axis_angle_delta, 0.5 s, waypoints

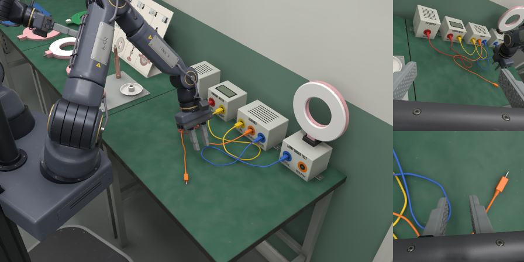R 409 -345 87, -13 -41 -91, -95 31 -1, 28. L 372 143 344, 58 -70 -41, -57 -72 40, 110. Base. Camera -419 -875 934, 65 43 -63, 57 -82 2

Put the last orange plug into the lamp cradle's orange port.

right position: -6.0 1.5 -1.5; rotation: 0.01 0.01 -1.00 30.0
left rotation: 0.81 -0.58 -0.10 0.1
base: 0.0 0.0 0.0
